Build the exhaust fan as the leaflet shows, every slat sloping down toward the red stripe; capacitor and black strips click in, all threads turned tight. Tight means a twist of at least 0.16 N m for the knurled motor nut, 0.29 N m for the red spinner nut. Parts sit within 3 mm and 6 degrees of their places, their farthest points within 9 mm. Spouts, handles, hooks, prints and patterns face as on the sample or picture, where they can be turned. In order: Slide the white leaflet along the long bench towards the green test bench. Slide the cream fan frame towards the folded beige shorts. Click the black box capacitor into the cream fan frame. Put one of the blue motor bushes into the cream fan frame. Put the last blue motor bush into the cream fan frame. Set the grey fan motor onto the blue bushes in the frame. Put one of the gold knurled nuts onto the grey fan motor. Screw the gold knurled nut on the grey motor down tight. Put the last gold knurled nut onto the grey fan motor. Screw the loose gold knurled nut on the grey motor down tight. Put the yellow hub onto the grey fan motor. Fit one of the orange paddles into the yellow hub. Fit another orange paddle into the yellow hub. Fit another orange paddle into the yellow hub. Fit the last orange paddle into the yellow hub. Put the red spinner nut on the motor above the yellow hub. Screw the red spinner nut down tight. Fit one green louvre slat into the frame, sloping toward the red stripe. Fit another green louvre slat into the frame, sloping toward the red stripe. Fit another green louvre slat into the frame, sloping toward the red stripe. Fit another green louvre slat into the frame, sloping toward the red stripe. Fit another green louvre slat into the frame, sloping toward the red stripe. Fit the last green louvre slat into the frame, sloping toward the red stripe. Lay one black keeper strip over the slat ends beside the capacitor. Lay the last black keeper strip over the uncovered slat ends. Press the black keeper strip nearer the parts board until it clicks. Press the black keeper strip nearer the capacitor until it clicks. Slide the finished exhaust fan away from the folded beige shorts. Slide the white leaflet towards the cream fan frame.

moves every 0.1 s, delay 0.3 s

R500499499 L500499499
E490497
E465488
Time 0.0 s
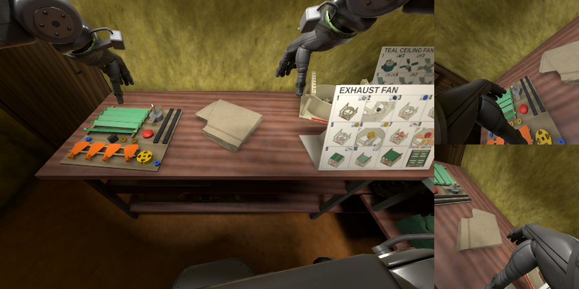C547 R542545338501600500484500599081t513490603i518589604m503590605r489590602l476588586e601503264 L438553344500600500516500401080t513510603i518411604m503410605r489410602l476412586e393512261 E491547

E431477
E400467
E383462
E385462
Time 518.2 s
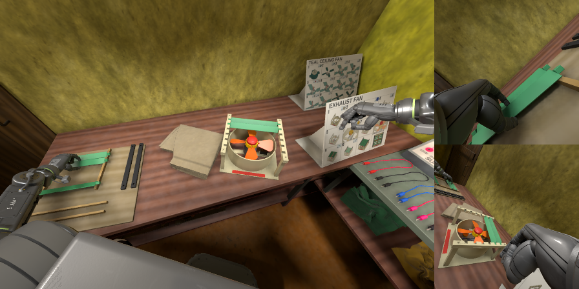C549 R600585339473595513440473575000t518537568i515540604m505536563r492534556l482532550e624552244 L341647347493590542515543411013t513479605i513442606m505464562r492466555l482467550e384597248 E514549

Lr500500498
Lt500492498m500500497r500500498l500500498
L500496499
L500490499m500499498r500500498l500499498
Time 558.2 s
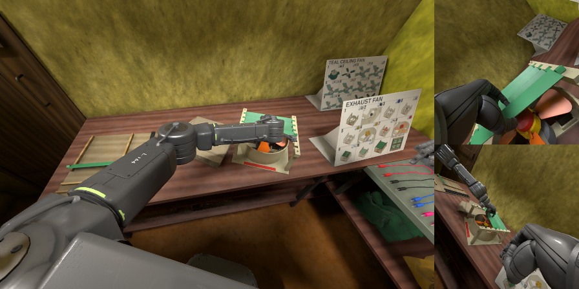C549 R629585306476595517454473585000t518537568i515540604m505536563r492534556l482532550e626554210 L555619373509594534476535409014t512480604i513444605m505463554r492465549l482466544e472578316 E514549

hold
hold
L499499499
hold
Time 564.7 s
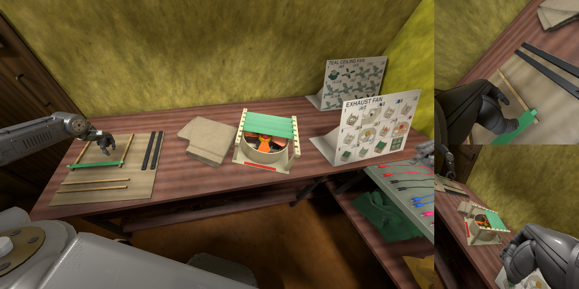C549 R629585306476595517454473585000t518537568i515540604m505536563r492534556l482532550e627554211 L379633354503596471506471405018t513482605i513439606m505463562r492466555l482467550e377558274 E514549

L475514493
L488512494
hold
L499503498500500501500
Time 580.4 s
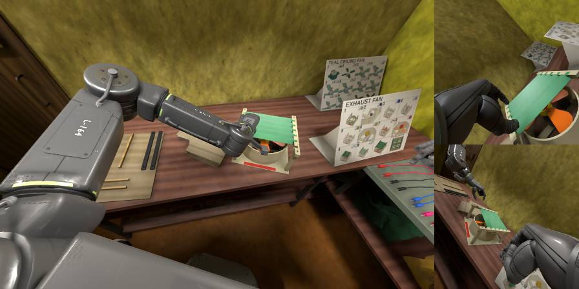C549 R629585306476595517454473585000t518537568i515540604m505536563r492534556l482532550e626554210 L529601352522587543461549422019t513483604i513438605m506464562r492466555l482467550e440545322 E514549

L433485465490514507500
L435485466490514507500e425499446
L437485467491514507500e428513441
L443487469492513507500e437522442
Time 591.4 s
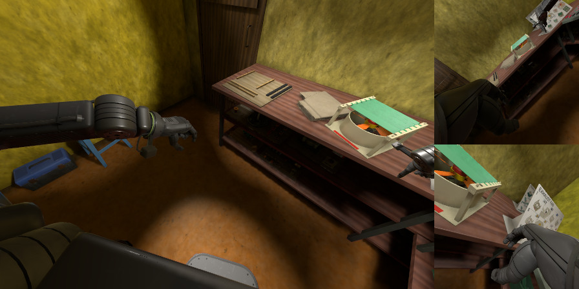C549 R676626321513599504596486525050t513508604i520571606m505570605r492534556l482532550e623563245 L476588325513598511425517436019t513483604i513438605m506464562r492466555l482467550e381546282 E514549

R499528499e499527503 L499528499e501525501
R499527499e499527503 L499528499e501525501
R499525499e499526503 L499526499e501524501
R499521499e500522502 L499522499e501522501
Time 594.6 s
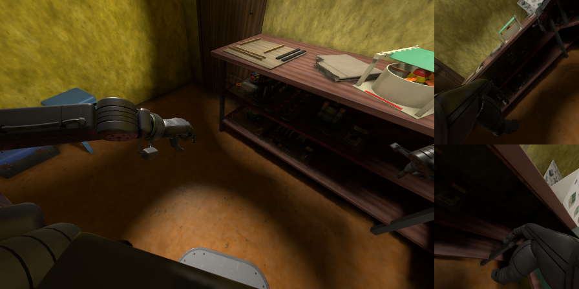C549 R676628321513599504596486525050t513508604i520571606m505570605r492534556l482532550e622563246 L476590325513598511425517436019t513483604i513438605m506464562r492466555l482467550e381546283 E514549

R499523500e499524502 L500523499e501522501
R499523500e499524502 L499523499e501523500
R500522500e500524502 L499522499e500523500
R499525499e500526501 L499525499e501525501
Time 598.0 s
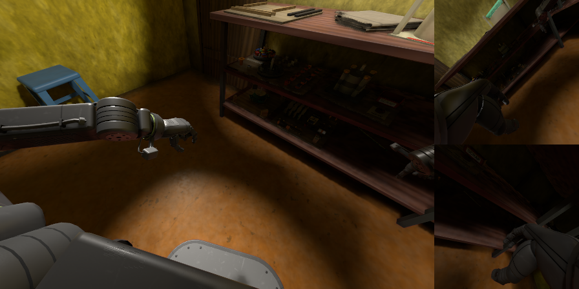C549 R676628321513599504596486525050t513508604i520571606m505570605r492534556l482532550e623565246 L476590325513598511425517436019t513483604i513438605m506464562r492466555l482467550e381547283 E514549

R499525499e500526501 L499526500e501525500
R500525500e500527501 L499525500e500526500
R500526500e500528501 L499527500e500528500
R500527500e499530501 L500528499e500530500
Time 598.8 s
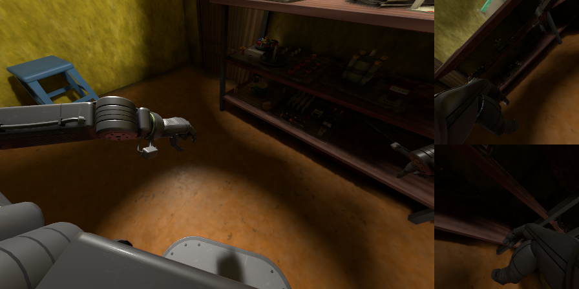C549 R677628321513599504596486525050t513508604i520571606m505570605r492534556l482532550e623564246 L476590325513598511425517436019t513483604i513438605m506464562r492466555l482467550e381546283 E514549

R499520500e500523501 L500521500e500522500
R499523500e500524501 L499523499e500524500
R499524499e500525501 L499524499e500525499
R500525499e500526501 L499526499e500525500
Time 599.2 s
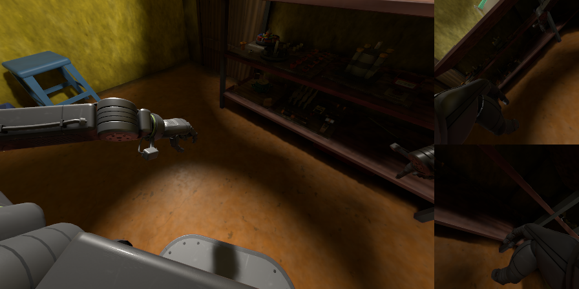C549 R677628321513599504596486525050t513508604i520571606m505570605r492534556l482532550e622565246 L476590325513598511425517436019t513483604i513438605m506464562r492466555l482467550e381547283 E514549

R500524500e500526501 L500525500e501524501
R500525500e500527501 L500526500e501526501
R500526500e500528501 L500527500e501528501
R500528500e500530501 L500529499e500529501
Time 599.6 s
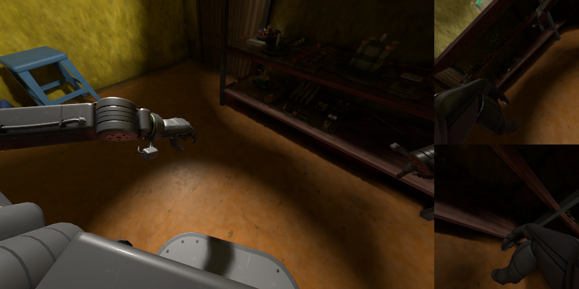C549 R676628321513599504596486525050t513508604i520571606m505570605r492534556l482532550e623565246 L476590325513598511425517436019t513483604i513438605m506464562r492466555l482467550e381547283 E514549

R500527499e500529501 L500528499e500529500
R500528499e500530501 L500528499e500529500
R499528500e500530501 L500529500e500529500
R499530500e499531501 L499530500e500530500
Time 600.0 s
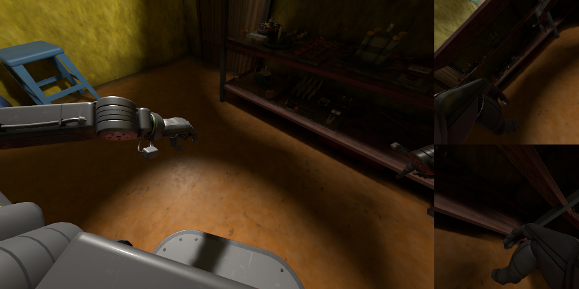C549 R677628321513599504596486525050t513508604i520571606m505570605r492534556l482532550e623565246 L476590325513598511425517436019t513483604i513438605m506464562r492466555l482467550e381548283 E514549

R499527500e499528501 L499527500e500528500
R500523499e500525501 L499524500e500525500
R500522499e500524501 L500523500e500523500
R500522499e500524501 L500523499e500524500
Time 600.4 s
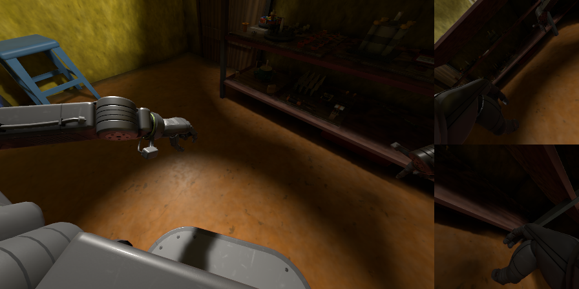C549 R677627321513599504596486525050t513508604i520571606m505570605r492534556l482532550e623565246 L476590325513598511425517436019t513483604i513438605m506464562r492466555l482467550e381547283 E514549

R500520500e500523501 L500520499e500522500
R500515500e500520500 L500516499e501520499
R500511500e500515500 L500511500e501516500
Le499510500
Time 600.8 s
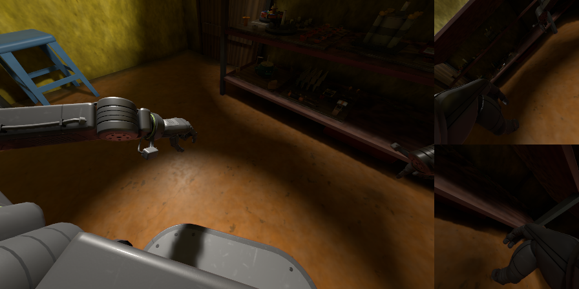C549 R677628321513599504596486525050t513508604i520571606m505570605r492534556l482532550e623566246 L476590325513598511425517436019t513483604i513438605m506464562r492466555l482467550e381548283 E514549

hold
hold
hold
E499499
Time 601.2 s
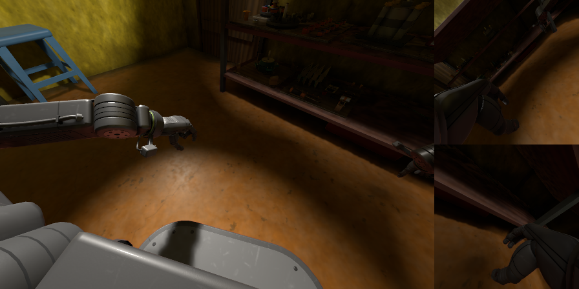C549 R677626321513599504596486525050t513508604i520571606m505570605r492534556l482532550e623564246 L476588325513598511425517436019t513483604i513438605m506464562r492466555l482467550e381546283 E514549

E483493
E455481
E419467
E390454
E372447
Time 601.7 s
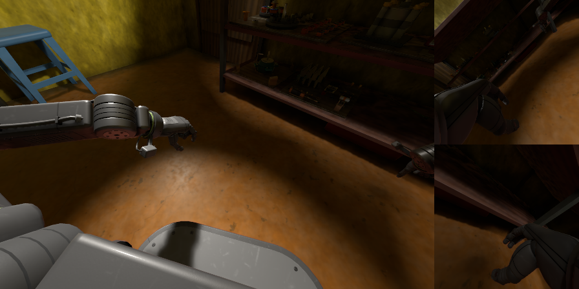C548 R675626324513599504595486527050t513508604i520571606m505570605r492534556l482532550e623564247 L475588325513598511426517435019t513483604i513438605m506464562r492466555l482467550e380547281 E513548

E371447
E386453
E415465
hold
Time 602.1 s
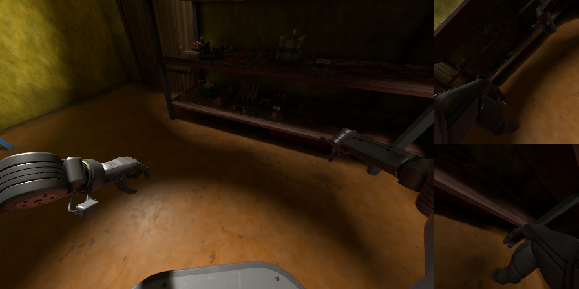C539 R625630383511599509578486561050t513508604i520571606m505570605r492534556l482532550e606567292 L440592307508598516457517411019t513483604i513438605m506464562r492466555l482467550e369550230 E491539

hold
hold
hold
hold
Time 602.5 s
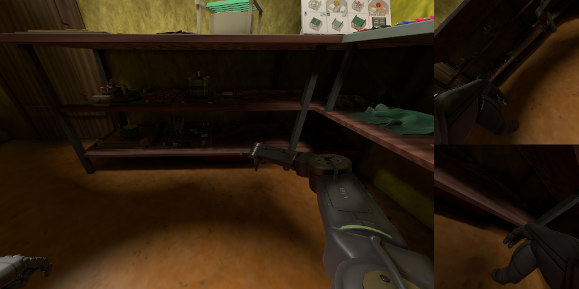C530 R557633419507599512549486586050t513508604i520571606m505570605r492534556l482532550e573571328 L414596278501598517494517402019t513483604i513438605m506464562r492466555l482467550e378554180 E468530

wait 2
R500496499
R500494499
R500492500
R500492500
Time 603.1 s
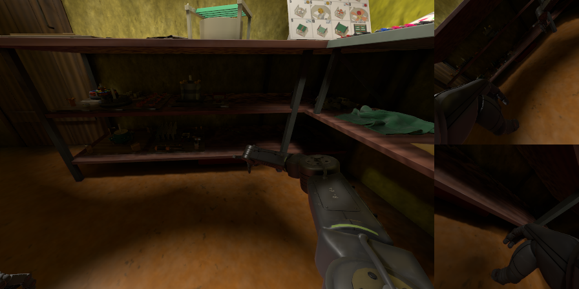C529 R547634422506599512544486589050t513508604i520571606m505570605r492534556l482532550e568571331 L412596274500598517499517402019t513483604i513438605m506464562r492466555l482467550e381554174 E466529

hold
R500496500500500499500
hold
hold
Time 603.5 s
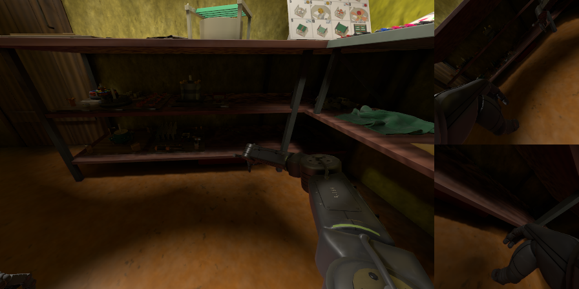C529 R547632422506599512544486589050t513508604i520571606m505570605r492534556l482532550e569571331 L412596274500598517499517402019t513483604i513438605m506464562r492466555l482467550e380554175 E466529

hold
Re501503498
Re502512497
Re503520495
R500500499e503523494
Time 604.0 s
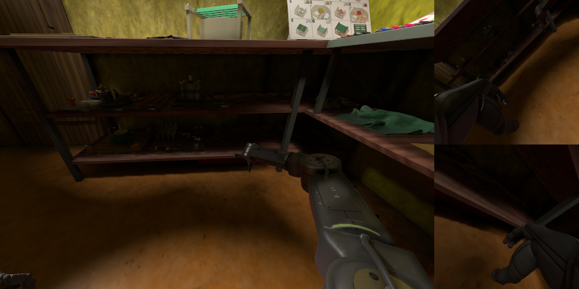C529 R547631422507599512544486589050t513508604i520571606m505570605r492534556l482532550e569571331 L412596274500598517499517402019t513483604i513438605m506464562r492466555l482467550e380554175 E466529

Re501524495
Re499525495
R501500500e498526493
Re495527494
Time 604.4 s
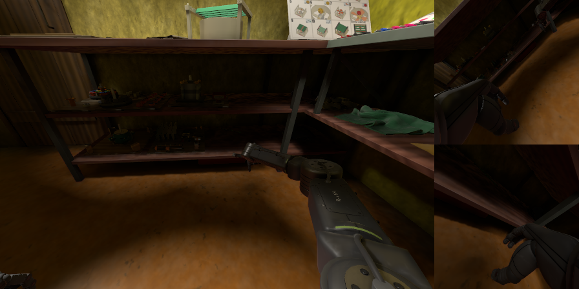C529 R547631422507599512544486589050t513508604i520571606m505570605r492534556l482532550e570575330 L412596274500598517499517402019t513483604i513438605m506464562r492466555l482467550e380554175 E466529

Re494527493
Re491529493
R501500499e488530493
Re485530493
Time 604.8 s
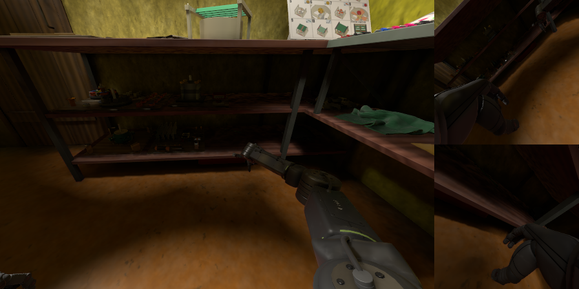C529 R547631422507599512544486589050t513508604i520571606m505570605r492534556l482532550e569583328 L412596274500598517499517402019t513483604i513438605m506464562r492466555l482467550e381554175 E466529

Re481530493
Re477530493
Re473529493
Re470526493
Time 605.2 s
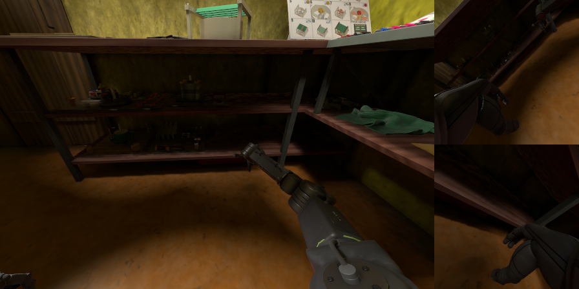C529 R547631422507599512544486589050t513508604i520571606m505570605r492534556l482532550e566593326 L412596274500598517499517402019t513483604i513438605m506464562r492466555l482467550e381554175 E466529

R502500499e475519495
hold
R501500500
hold
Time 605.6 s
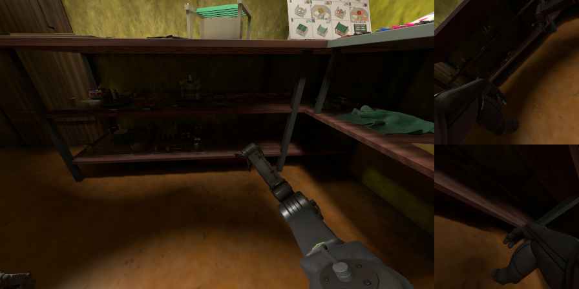C529 R547631422506599512544486589050t513508604i520571606m505570605r492534556l482532550e558602324 L412596274500598517499517402019t513483604i513438605m506464562r492466555l482467550e381554175 E466529

hold
hold
B502499500
B507496500
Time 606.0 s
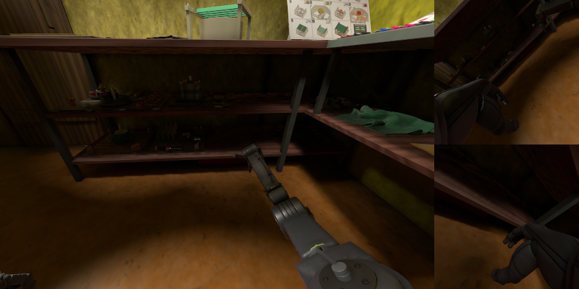C529 R548632422507599512544486589050t513508604i520571606m505570605r492534556l482532550e554605323 L412596274500598517499517402019t513483604i513438605m506464562r492466555l482467550e381554175 E466529

B514492500
B521488500
B527485500
B533481500
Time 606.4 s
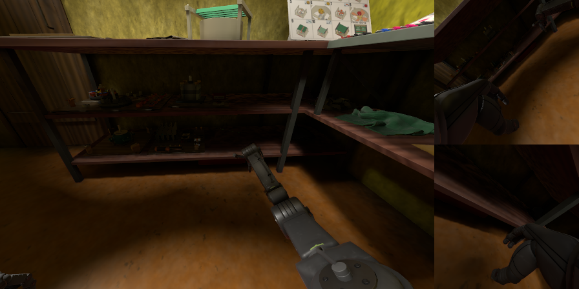C528 R547631422507599513544486589050t513508604i520571606m505570605r492534556l482532550e554605323 L412596274500598518499518402019t513483604i513438605m506464562r492466555l482467550e381554174 E466529

B539478500
B545475500
B550472500
B554470500
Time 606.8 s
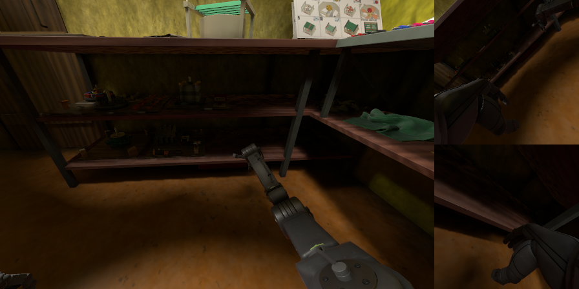C528 R547631422507599513544486589050t513508604i520571606m505570605r492534556l482532550e554605323 L412596274500598518499518402019t513483604i513438605m506464562r492466555l482467550e381554175 E466529

B557468500
B560466500
B562465500
B564464500
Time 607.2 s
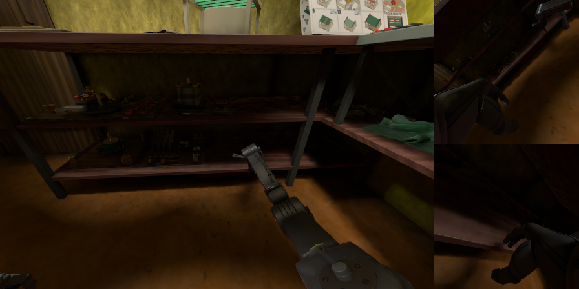C529 R547632422507599512544486589050t513508604i520571606m505570605r492534556l482532550e554605320 L412596274500598517499517402019t513483604i513438605m506464562r492466555l482467550e381554171 E466529

B564464500
B564464500
B563464500
B562465500
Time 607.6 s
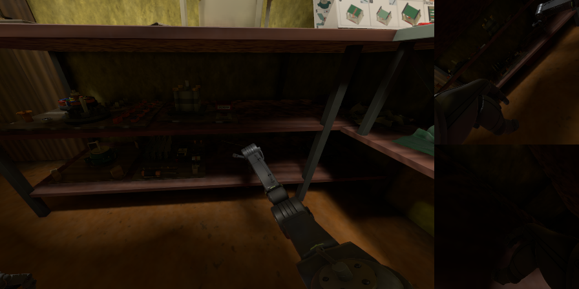C529 R547631422507599513544486589050t513508604i520571606m505570605r492534556l482532550e555605319 L412596274500598517499517402019t513483604i513438605m506464562r492466555l482467550e381554171 E466529

B559467500
B556469500
B552471500
B547473500
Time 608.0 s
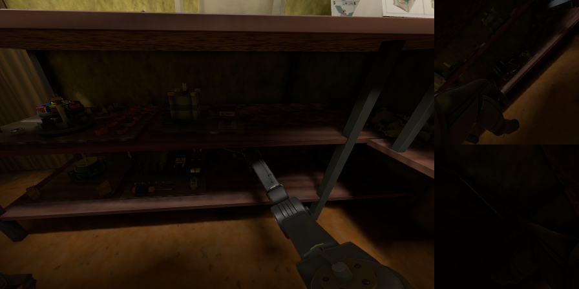C529 R547632422507599512544486589050t513508604i520571606m505570605r492534556l482532550e554605323 L412596274500598517499517402019t513483604i513438605m506464562r492466555l482467550e380554174 E466529

B542476500
B537479500
B531483500
B524487500
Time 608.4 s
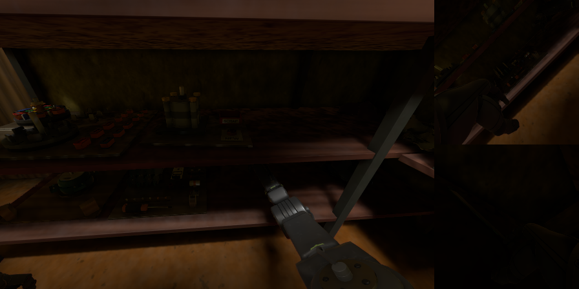C529 R547632421507599512544486589050t513508604i520571606m505570605r492534556l482532550e554605320 L412596274500598517499517402019t513483604i513438605m506464562r492466555l482467550e381554172 E466529

R500498499 B517490500
B511494500
hold
hold
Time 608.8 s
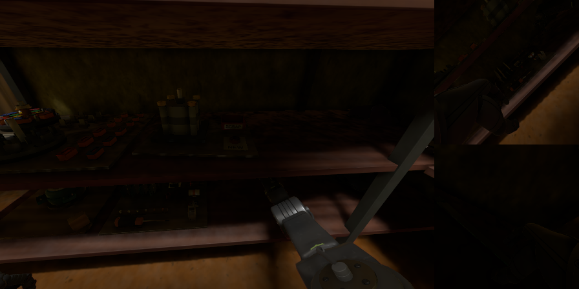C529 R547632421507599512544486589050t513508604i520571606m505570605r492534556l482532550e554605323 L412596274500598517499517402019t513483604i513438605m506464562r492466555l482467550e381554174 E466529

hold
hold
Rt500501500
R501501504t500505500i500496500m500495500
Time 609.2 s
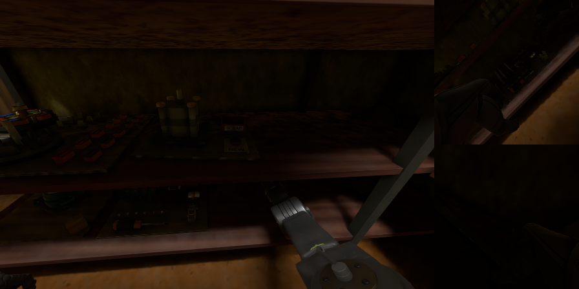C529 R547631422507599513544486589050t513508604i520571606m505570605r492534556l482532550e554605323 L412596274500598517499517402019t513483604i513438605m506464562r492466555l482467550e381554175 E466529

R502503508
R502506510t500501500i500499500m500499500
R502509509t500510499i500496499m500496499r500500499l501500499
R501510506t500501500i500498500m500499500r500501500l501500500
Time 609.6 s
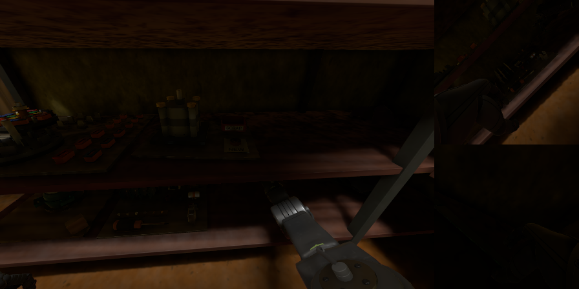C529 R548632422507599513544486589045t513511604i520568606m505568605r492534556l482532550e554605323 L412596274500598517499517402019t513483604i513438605m506464562r492466555l482467550e381554175 E466529

R501510503t500508499i500495499m500495499r500500499l500501499
Rt500496500i500501500m500501500r500500501l500500501
Ri500501500
hold
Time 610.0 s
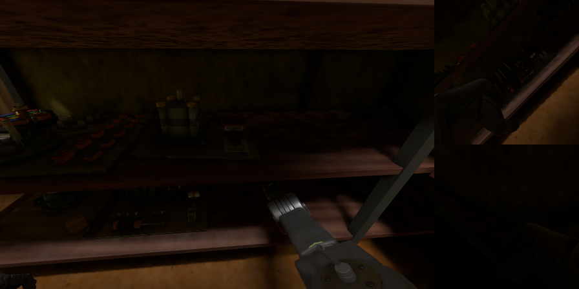C529 R548635425507599512544486589036t513516604i520565605m505565605r492534555l482532550e552603325 L412596274500598517499517402019t513483604i513438605m506464562r492466555l482467550e381554175 E466529

R500500500
Rr500500499l500500499
hold
hold
R500500500
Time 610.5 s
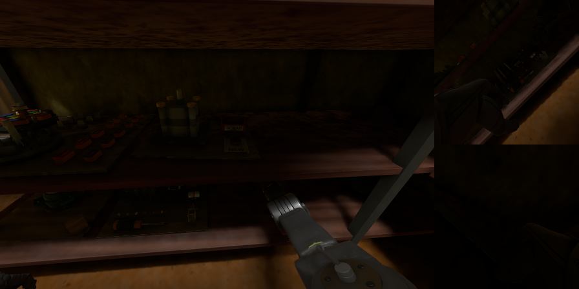C529 R548636425507599513544486589040t513513604i520565605m505566605r492534556l482532551e552603325 L412596274500598517499517402019t513483604i513438605m506464562r492466555l482467550e381554175 E466529

R500501500
R500503500
R500504499
R500504499
R500504499
R500504500
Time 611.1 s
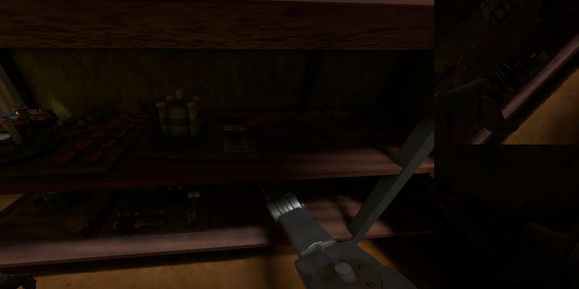C529 R548637425507599512544486589040t513513604i520565605m505566605r492534555l482532550e551603325 L412596274500598517499517402019t513483604i513438605m506464562r492466555l482467550e381554175 E466529

R500505500
R500499500
Rt500501501
hold
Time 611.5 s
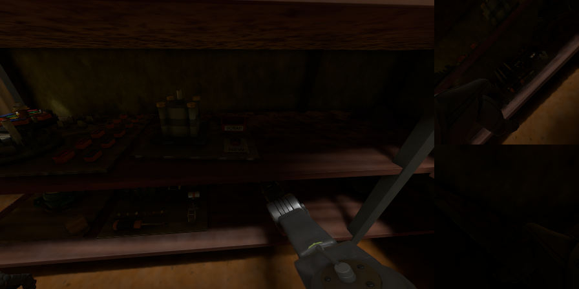C529 R548638425507599513544486589040t513513604i520565605m505566605r492534555l482532550e551603325 L412596274500598517499517402019t513483604i513438605m506464562r492466555l482467550e381554175 E466529

hold
hold
hold
Rt500503500i500498500m500498500
Rt500506499i500495500m500496500
